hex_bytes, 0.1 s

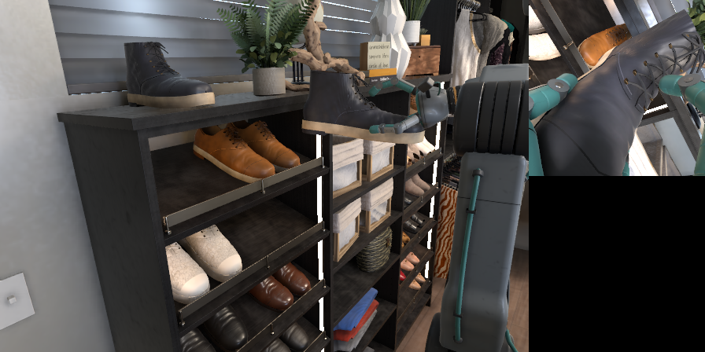R 261 109 818, -88 20 43, 31 -43 84, 92, tips 0 -53 146, 47 28 142, -43 33 147. Camera 1619, -2 28 96, 100 6 0

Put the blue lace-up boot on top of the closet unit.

91C7BA825800800800769800800800800800800800800800
